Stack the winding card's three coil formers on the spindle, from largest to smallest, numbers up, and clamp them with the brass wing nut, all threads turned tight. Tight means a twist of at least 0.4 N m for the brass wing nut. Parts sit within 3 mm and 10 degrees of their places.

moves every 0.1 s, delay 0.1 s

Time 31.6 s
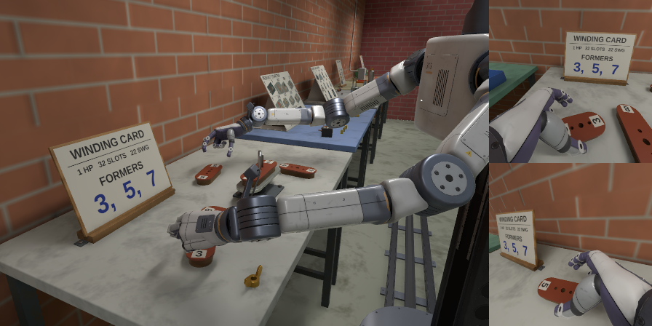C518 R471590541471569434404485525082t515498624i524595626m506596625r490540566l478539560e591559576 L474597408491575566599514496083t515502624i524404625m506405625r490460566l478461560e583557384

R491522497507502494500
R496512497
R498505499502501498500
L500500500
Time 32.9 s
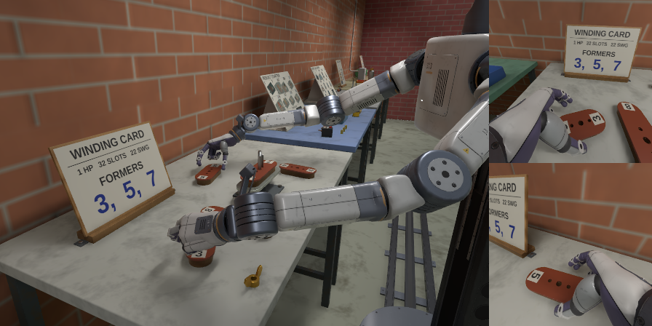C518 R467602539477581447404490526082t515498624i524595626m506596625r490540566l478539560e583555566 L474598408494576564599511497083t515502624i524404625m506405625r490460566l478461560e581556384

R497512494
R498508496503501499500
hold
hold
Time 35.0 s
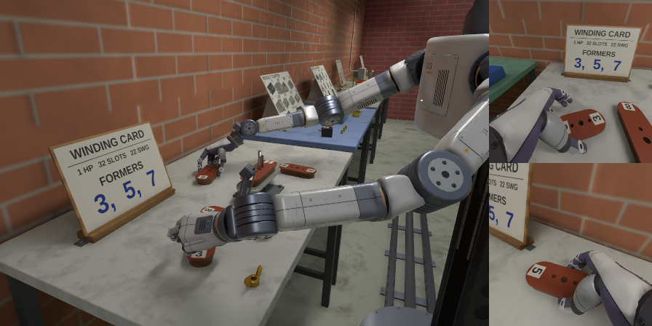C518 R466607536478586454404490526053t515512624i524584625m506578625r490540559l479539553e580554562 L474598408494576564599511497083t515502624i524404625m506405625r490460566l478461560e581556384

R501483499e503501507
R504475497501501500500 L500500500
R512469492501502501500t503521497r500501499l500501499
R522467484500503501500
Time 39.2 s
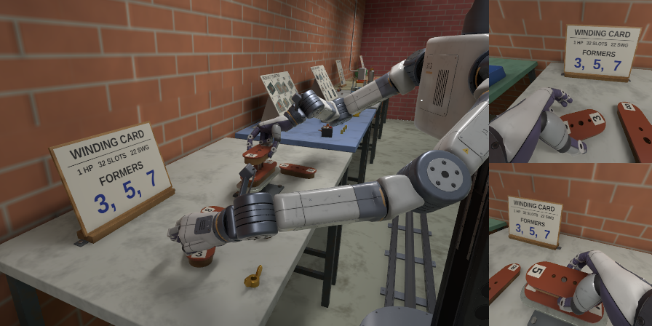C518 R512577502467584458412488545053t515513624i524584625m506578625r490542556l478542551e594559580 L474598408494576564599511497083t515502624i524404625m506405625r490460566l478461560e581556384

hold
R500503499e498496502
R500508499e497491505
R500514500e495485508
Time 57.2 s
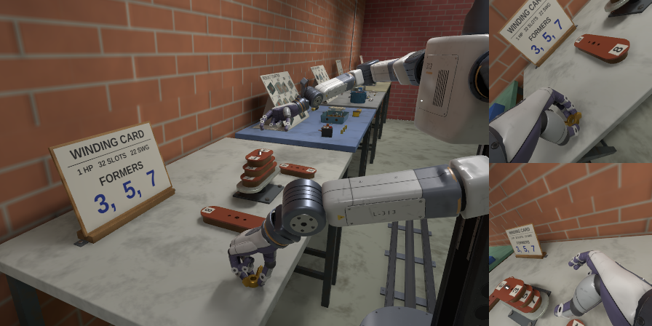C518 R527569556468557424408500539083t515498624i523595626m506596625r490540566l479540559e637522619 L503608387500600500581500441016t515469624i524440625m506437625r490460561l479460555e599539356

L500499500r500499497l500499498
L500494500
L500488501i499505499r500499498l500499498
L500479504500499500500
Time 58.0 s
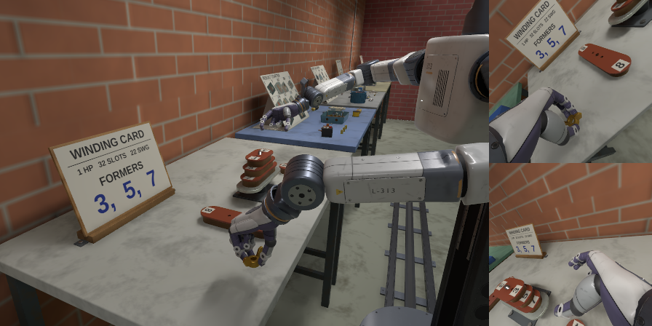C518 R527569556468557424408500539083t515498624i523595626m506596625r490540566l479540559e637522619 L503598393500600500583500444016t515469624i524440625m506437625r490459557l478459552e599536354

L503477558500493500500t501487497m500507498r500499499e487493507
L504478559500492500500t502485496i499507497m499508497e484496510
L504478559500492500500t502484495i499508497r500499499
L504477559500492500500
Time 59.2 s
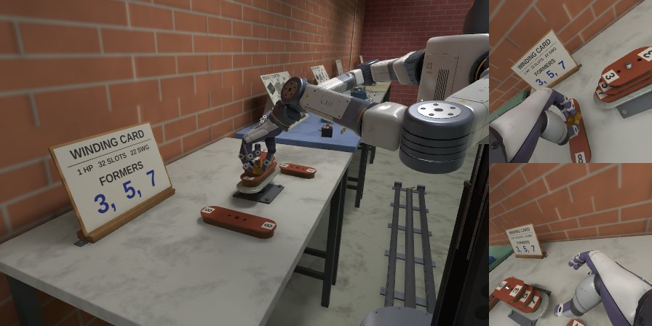C518 R527569556468557424408500539083t515498624i523595626m506596625r490540566l479540559e637522619 L508572459500600500595500470015t515469624i524440625m506437625r490457556l478458551e575532377

L503479560500492500500
L504483561500492500500
L504487560500493500500e480491557
L504494554500493500500e486493551
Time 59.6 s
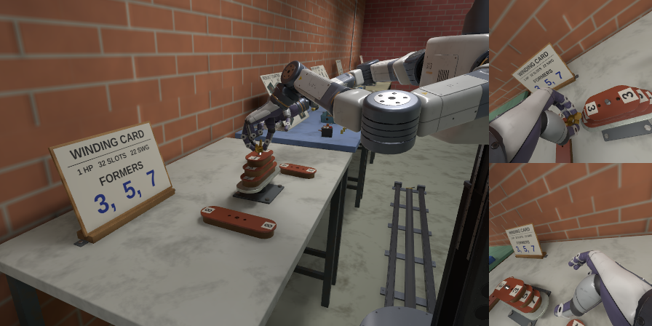C518 R527569556468557424408500539083t515498624i523595626m506596625r490540566l479540559e637522619 L509565479500600500598500479015t515469624i524440625m506437625r490457556l478458551e565530397

L503500546500494500500e491497545
L503508534500495500500e495502536
L502511523500496500500
L500510511
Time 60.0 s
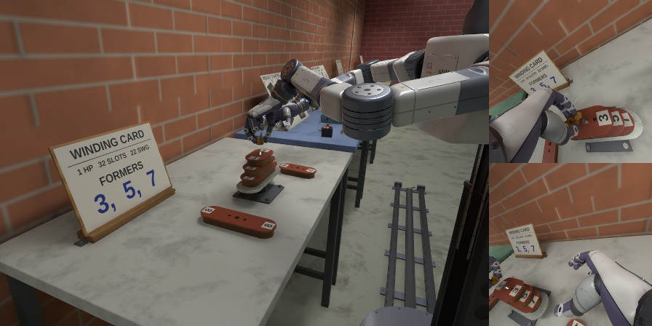C518 R527569556468557424408500539083t515498624i523595626m506596625r490540566l479540559e637522619 L511565498500600500599500488015t515469624i524440625m506437625r490457556l478458551e561529415

L500507504
hold
hold
hold
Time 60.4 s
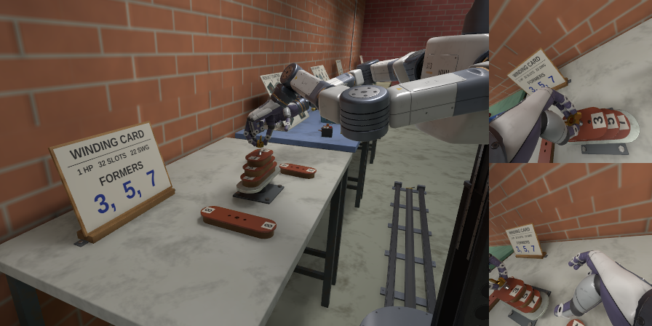C518 R527569556468557424408500539083t515498624i523595626m506596625r490540566l479540559e637522619 L511568500500600500599500490015t515469624i524440625m506437625r490457556l478458551e561530418

L500500500
L500502501499500501500
L500504501498500502500
L501505501497500503500
L501505501497500503500
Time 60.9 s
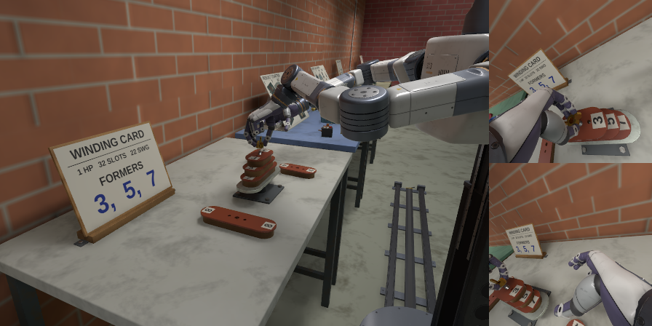C518 R527569556468557424408500539083t515498624i523595626m506596625r490540566l479540559e637522619 L511569500499600498599501490015t515469624i524440625m506437625r490457556l478458551e561530418

L501505501
L500505501
L500504500499500500500
L500504500
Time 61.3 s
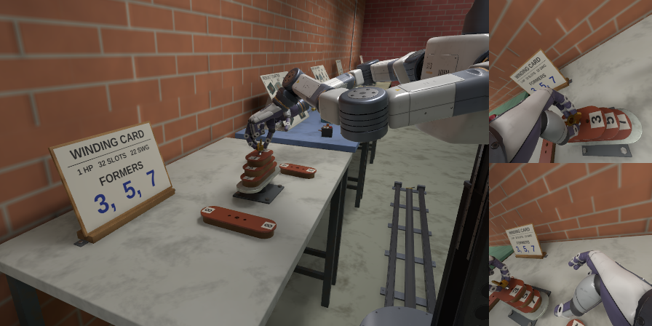C518 R527569556468557424408500539083t515498624i523595626m506596625r490540566l479540559e637522619 L511570500497600496599503489015t515469624i524440625m506437625r490457556l478458551e561531419

L500504500t501485495m500509496
L500504500
L500504500
L500504500
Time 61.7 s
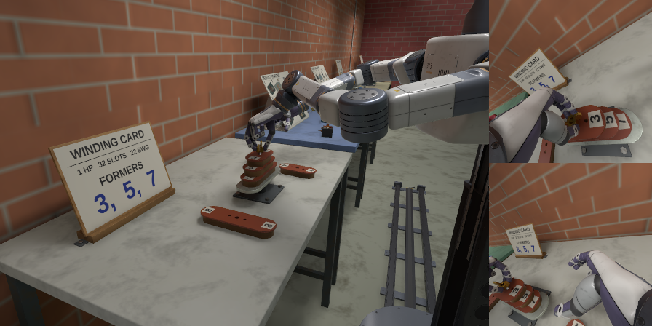C518 R527569556468557424408500539083t515498624i523595626m506596625r490540566l479540559e637522619 L511572500497600495599503489015t515469624i524441625m506437625r490457556l478458551e561532420

L500503500
hold
hold
L500502500500507500500
L500503500500515500500
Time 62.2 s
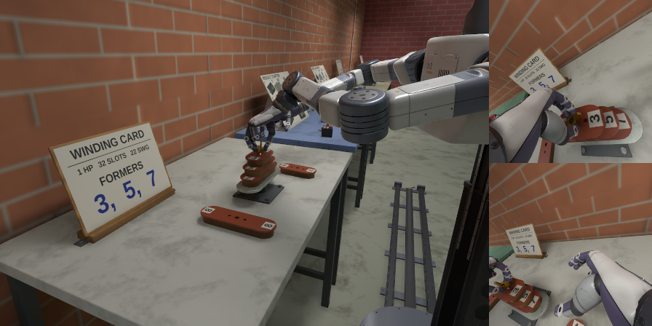C518 R527569556468557424408500539083t515498624i523595626m506596625r490540566l479540559e637522619 L511573500496600495599503489015t515469624i524441625m506437625r490457556l478458551e561532420

L500503500500523499500
L500503499500527499500e502498478
L500503499500529500500
L500502499500530500500
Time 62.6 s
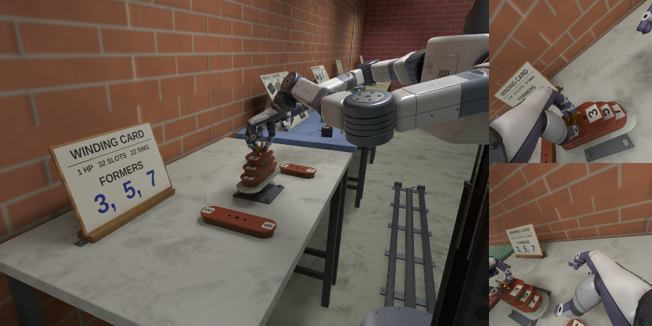C518 R527569556468557424408500539083t515498624i523595626m506596625r490540566l479540559e637522619 L511573500496600496592503461015t516469624i524441625m506438624r490457556l478458551e561532414

L500502499500530500500
L500503499500531499500
L500503499501530500500t499484495m501507497
L499502499501530500500
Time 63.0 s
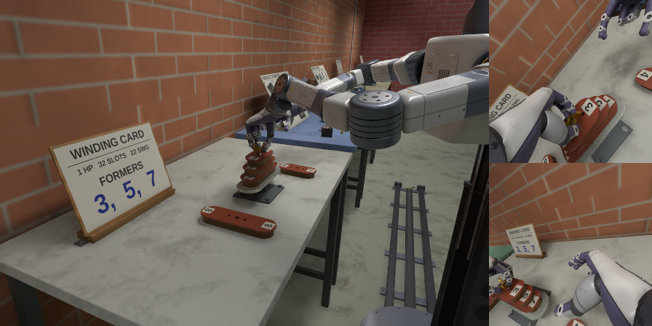C518 R527569556468557424408500539083t515498624i523595626m506596625r490540566l479540559e637522619 L511573500495600498570502429015t516469624i524441625m506438624r490457556l478458551e562531408

L499502499501531500500
L499503500500531500500
L499503500500530500500
L499502500500528500500t499488497i498506498m499505498
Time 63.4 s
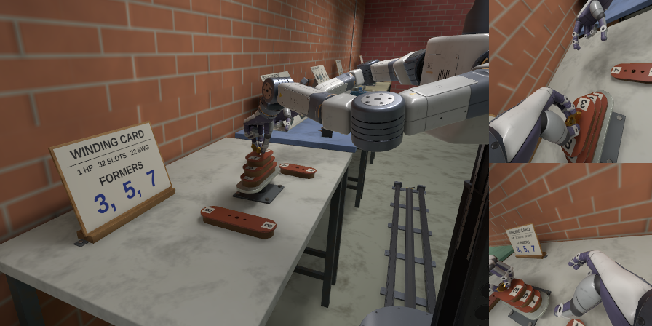C518 R528569556468557424408500539083t515498624i523595626m506596625r490540566l479540559e637522619 L511573500494600500538503407015t516469624i524441625m507438624r490457556l478458551e563532406

L499502500500520500500t500496499i499502499m500502499
Lt500501500i500499500m500499500
Lt500503500i501497500m501496500
Lt499504500i501495500m500494500
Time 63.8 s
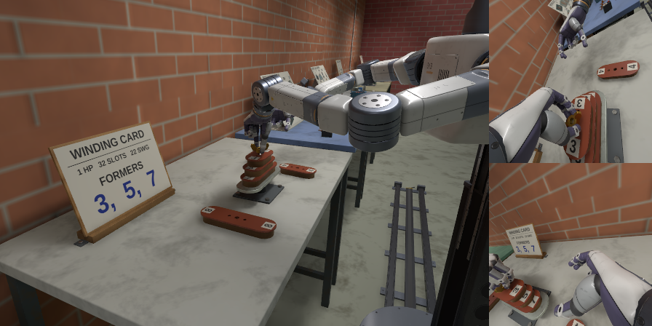C518 R527569556468557424408500539083t515498624i523595626m506596625r490540566l479540559e637522619 L511573500494600502517502401018t517471624i524440625m507437624r490457556l478458551e562533409

Lt499510500i500486500m500489500r500500503l501502502
Lt498510500i500488501m499491501r500501504l501503503
Lt499506500r500502507l500501504
L500500500t499501500r500501504l500501503
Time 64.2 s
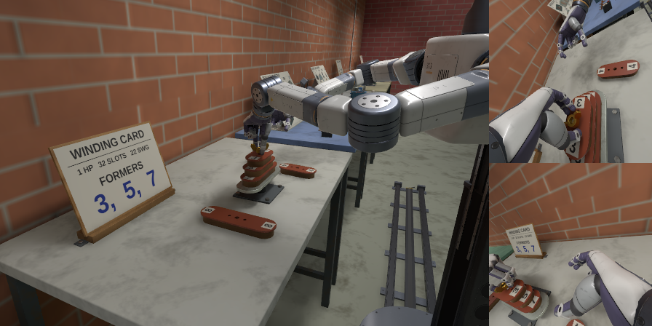C518 R527569556468557424408500539083t515498624i523595626m506596625r490540566l479540559e637522619 L511573500495600502517502401039t515481624i524427625m507427625r490458559l479461553e562533409

Lt500499500i499500500r500500504l500500502
L499500501t500502500i499497500m500497500r500500502l500500502
L494497504499500499500r500500502
L488494508498500498500t500505500i500495500m500495500r500500502l501500502e495489518
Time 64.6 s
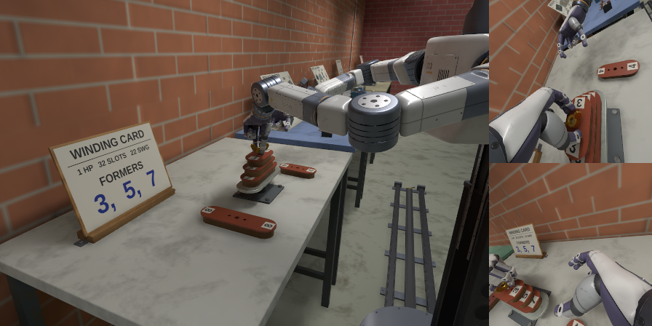C518 R527569556468557424408500539083t515498624i523595626m506596625r490540566l479540559e637522619 L511573500495600502517502401042t515482624i524425626m506424625r490459563l478461556e562533409

L485494510497500500500l501500502
L486497511498500503500t500505500i500495500m500495500
L489500511499500505500t500504500r500501501l500500502
L490500512499500506500t500505500i500495500m500495500
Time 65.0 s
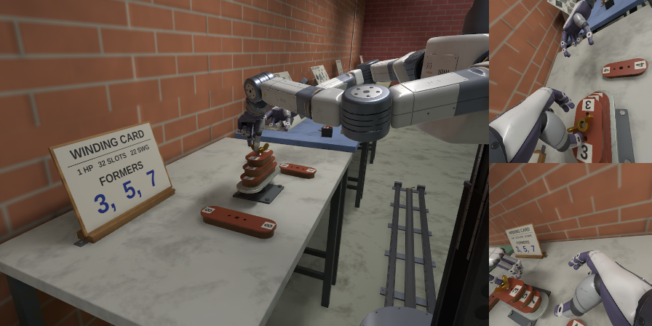C518 R527569556468557424408500539083t515498624i523595626m506596625r490540566l479540559e637522619 L505572504494600499516500401052t515487624i524420626m506419625r490459565l479461558e561530416

L493500514499500506500t500504500i500496500
L495500516499500505500t500505500i500495500m500495500
L498500519500499503500t499503500i500496500m500496500
L499500520500498501500t499504500i500494500m500494500
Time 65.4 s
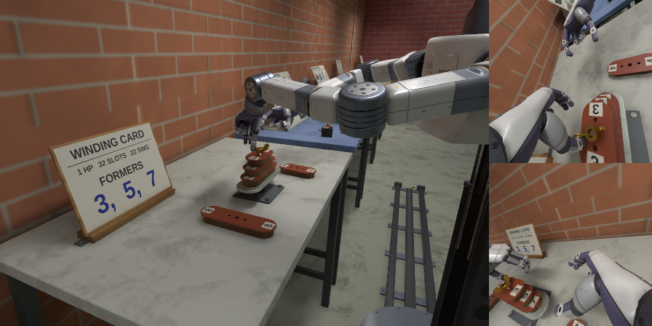C518 R527569556468557424408500539083t515498624i523595626m506596625r490540566l479540559e637522619 L503572509487599498517500401067t516496624i524414626m506414625r490460566l478461560e560529421

L503500520m500496500
L508500519500498499500t500501501i500496500m500496500
L512500515
L515500512500498499500
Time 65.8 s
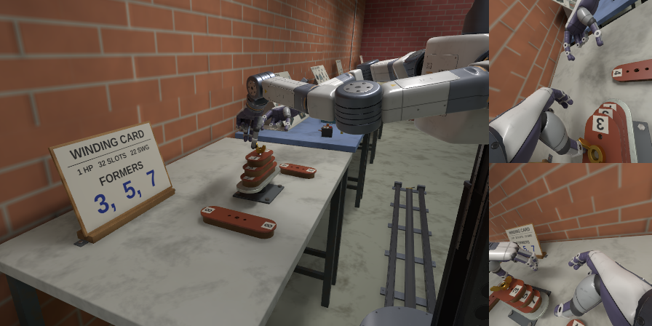C518 R527569556468557424408500539083t515498624i523595626m506596625r490540566l479540559e637522619 L504572516487599497519500402079t513502624i524409626m507409625r490460566l478461560e560528427

L517501506500498499500t503496501
L517501500500497499500e500499487
L516501494t504497500
L514500489501497499500t504498500
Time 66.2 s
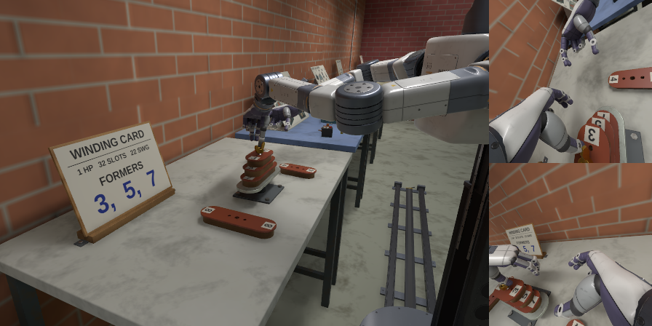C518 R527569556468557424408500539083t515498624i523595626m506596625r490540566l479540559e637522619 L510572517489599497522500402076t513499625i524408626m507408625r490460566l478461560e560529425

L511500486t504499500
L507500484500497499500t504501500
L502500483500498499500t504503500
L498500482500498499500t503504499
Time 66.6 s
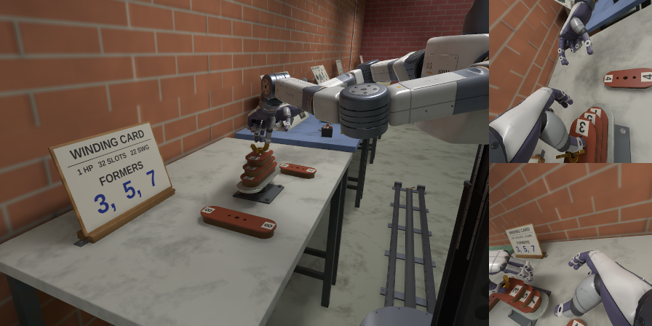C518 R527569556468557424408500539083t515498624i523595626m506596625r490540566l479540559e637522619 L514572512490599497525500403072t516495625i524408626m507408625r490460566l478461560e560529418

L493501482500498499500
L490501485500498499500t499505499
L485501488500498499500t498506499
L483500491501498499500t497506499
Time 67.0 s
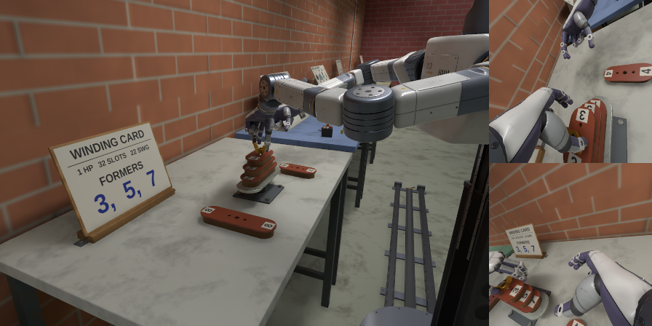C518 R527569556468557424408500539083t515498624i523595626m506596625r490540566l479540559e637522619 L511572507491600497527500404073t519496624i524408626m507408625r490460566l478461560e561529414

L481500496501498499500t496506499
L481500501500498499500t494504500
L482500506500498500500t493502500
L484500510500498500500t493500500
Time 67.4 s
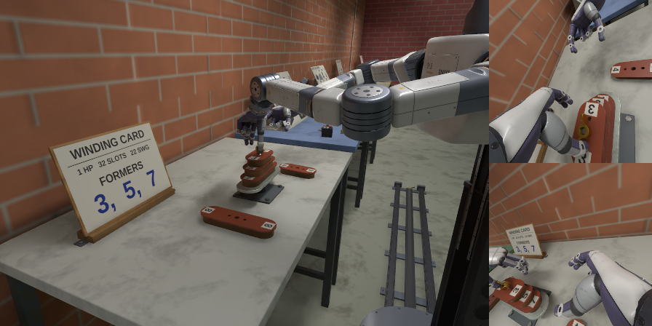C518 R527569556468557424408500539083t515498624i523595626m506596625r490540566l479540559e637522619 L506572505492600498530500404079t519502624i524408626m507408625r490460566l478461560e561529416

L487500514500498500500t494497500
L491500516t495496500
L495500512500499500500t496495501
Lt498494501
